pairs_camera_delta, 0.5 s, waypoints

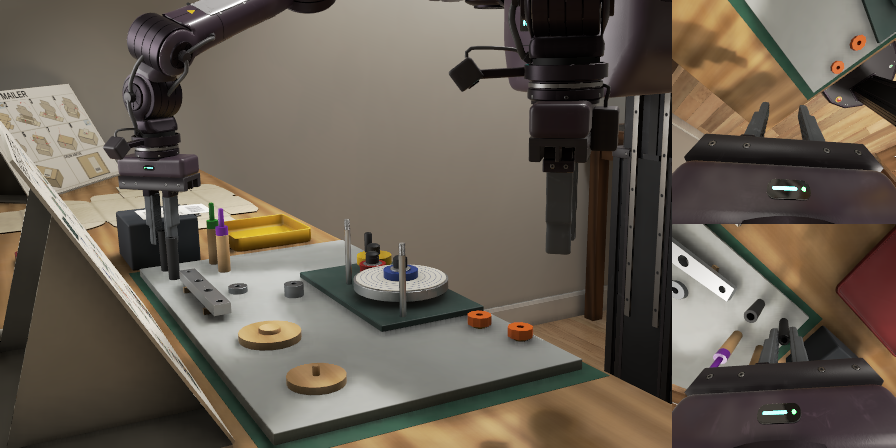R -256 18 1192, 3 97 23, -94 -5 35, 15. L 204 8 724, 4 97 22, 35 -22 91, 42. Base. Camera 342, -3 -97 -23

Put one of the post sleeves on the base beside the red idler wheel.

R: position x=+6 y=-34 z=-11 rotation rx=-0.1 ry=+0.0 rz=+0.1 grip=-15 | L: position x=+0 y=+0 z=+0 | base forward=+0 left=+0 turn_left=+0.0
